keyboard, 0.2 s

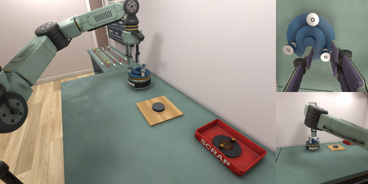R -33 242 698, 0 100 -1, -82 -1 -57, 34. Base. Camera 403, -2 54 84, 100 4 0

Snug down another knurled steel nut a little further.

> d17 r1 s13 q21
